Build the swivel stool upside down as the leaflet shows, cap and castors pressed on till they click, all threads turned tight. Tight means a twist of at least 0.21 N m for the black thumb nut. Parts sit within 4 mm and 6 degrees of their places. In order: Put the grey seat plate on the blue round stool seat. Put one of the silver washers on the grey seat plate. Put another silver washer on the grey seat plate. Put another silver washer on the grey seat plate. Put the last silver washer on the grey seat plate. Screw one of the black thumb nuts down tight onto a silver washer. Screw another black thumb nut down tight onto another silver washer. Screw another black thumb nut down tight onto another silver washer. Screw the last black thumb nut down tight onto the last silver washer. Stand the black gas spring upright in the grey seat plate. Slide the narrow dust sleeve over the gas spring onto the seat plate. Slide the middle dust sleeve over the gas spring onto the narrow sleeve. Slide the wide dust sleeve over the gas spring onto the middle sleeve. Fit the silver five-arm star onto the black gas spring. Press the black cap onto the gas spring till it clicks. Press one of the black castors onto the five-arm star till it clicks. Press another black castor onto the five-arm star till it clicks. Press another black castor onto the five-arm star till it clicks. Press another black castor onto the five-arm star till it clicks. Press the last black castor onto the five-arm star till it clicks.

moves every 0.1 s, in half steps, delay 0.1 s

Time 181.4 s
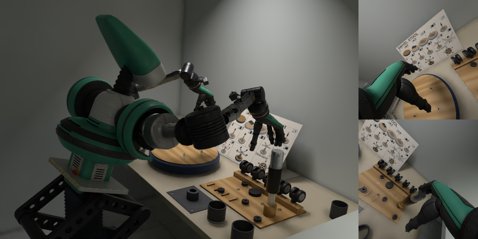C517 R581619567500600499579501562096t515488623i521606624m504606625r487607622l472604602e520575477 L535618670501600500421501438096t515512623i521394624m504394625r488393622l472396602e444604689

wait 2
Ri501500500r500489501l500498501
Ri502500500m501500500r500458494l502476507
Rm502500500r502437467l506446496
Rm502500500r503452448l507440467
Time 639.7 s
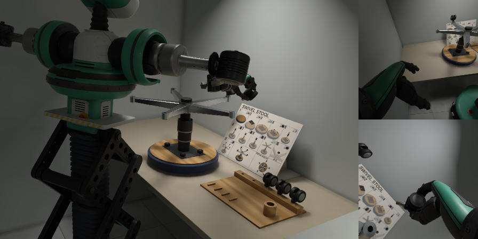C517 R580590652570565528544429556041t516518624i523577626m506570625r490543556l478541551e543547544 L355598739533588466428500430093t515507624i524399625m506399625r490460566l479461559e314542659

R468502544494490492500
R438502581485482485500
R421502602483478481500
R419504606483476481500
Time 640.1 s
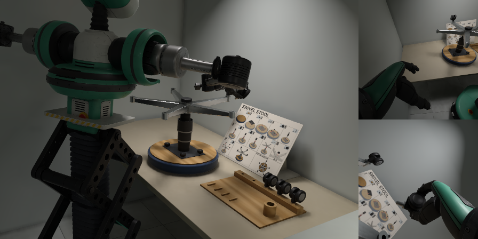C517 R572590664572562530533430564041t516518624i523577626m506570625r490543556l478541551e546552550 L355598739533588466428500430093t515507624i524399625m506399625r490460566l479461559e314542659

R419504606483474481500t503542484e515542591
R419502604483474481500e509534596
R419500602483476481500
R419504602483476481500
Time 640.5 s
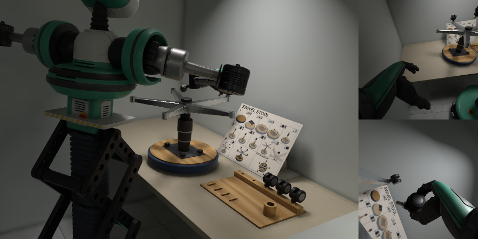C517 R555591686575555536511436576041t516518624i523577626m506570625r490543556l478541551e549561569 L355598739533588466428500430093t515507624i524399625m506399625r490460566l479461559e314542659

R419504604483474481500
R419504604483474481500e483514599
R421502604483476481500t502542484i498474493e477506599
R421500604483476481500e471502598
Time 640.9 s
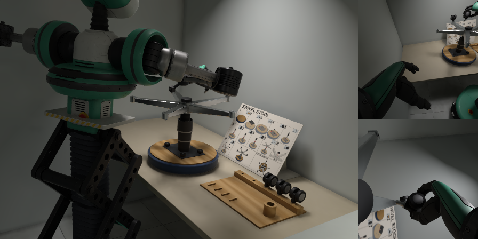C517 R537591708576549542488446584041t516518624i523577626m506571625r490543556l478541551e547567590 L355598739533588466428500430093t515507624i524399625m506399625r490460566l479461559e314542659

R419502602483474483500e465498594
R419502602483474483500e459494592
R421502604483474481500e453488591
R421502604483474481500e444484589
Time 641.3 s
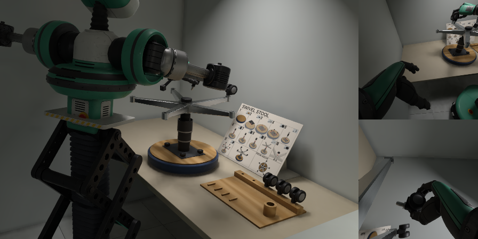C517 R520592730575544549467461586041t515518624i524577626m506571625r490543556l478541551e539567611 L355598739533588466428500430093t515507624i524399625m506399625r490460566l479461559e314542659

R421502602483474483500e436480585
R423502600483474483500e430476582
R429502594485476485500
R438502581487480487500
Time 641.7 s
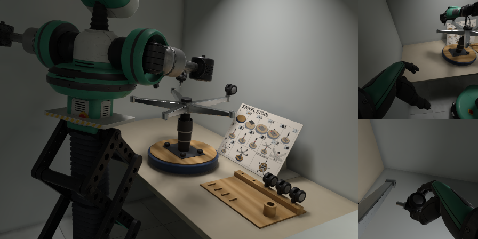C517 R503592752572540557448478582041t515518624i524577626m506571625r490543556l478541551e526563629 L355598739533588466428500430093t515507624i524399625m506399625r490460566l479461559e314542659

R459506556492486490500
R480512531496492494500
R495510510498496498500
R500504502
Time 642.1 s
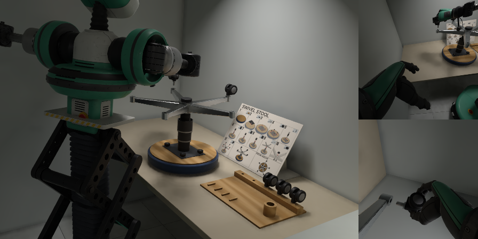C517 R495594763570539560440487579041t515518624i524577626m506571625r490543556l478541551e513561639 L355598739533588465428500430093t515507624i524399625m506399625r490460566l479461559e314542659

hold
hold
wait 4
R498504498502500496500
R494510496502500494500
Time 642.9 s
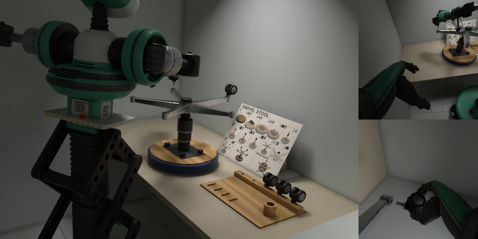C517 R495594763570539560439487578041t515518624i524577626m506571625r490543556l478541551e513561639 L355598739533588465428500430093t515507624i524399625m506399625r490460566l479461559e314542659

R494514496502500494500
R496514498502500494500
hold
hold
